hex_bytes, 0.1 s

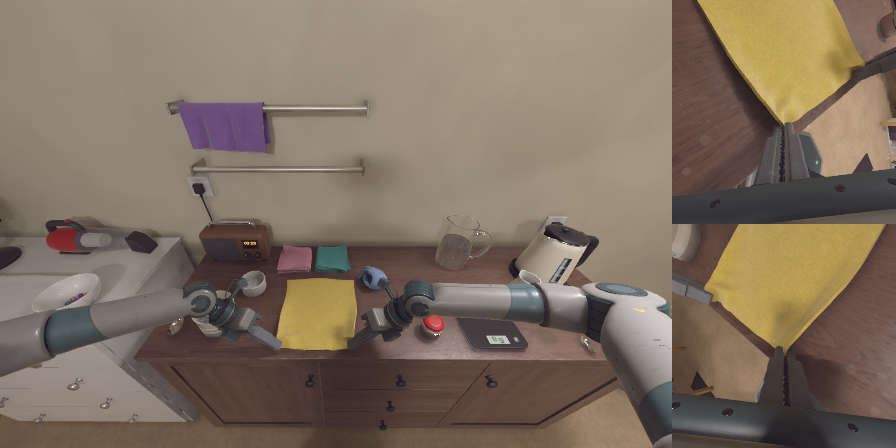R 51 667 335, -58 82 -1, 77 55 32, 3. L -177 666 335, 59 81 -1, 77 -56 -31, 3. Base. Head 0 35. Camera 801, 0 58 82, 100 0 0

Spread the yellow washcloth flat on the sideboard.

800800800800800800F83800800800800800800F84800800800800800
